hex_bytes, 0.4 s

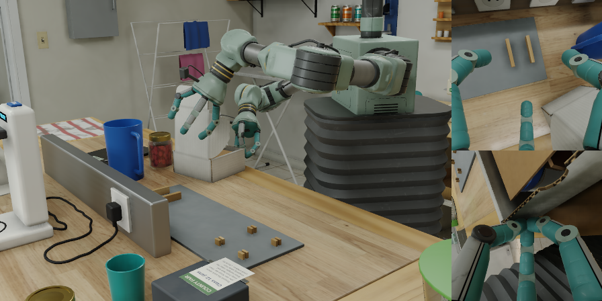R 45 459 1552, -9 63 -77, 34 75 57, 0, tips 0 -7 146, 7 3 147, -6 4 147. L -110 305 1297, -58 81 -7, -70 -45 55, 92, tips 0 54 146, 47 -27 146, -47 -27 147. Base. Camera 508, -1 28 96, 100 3 0

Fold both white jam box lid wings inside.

7B373190A83C8AD8A9FFF8008008008008008008008008008037FD802800800800599800800800800800800800800800800800800
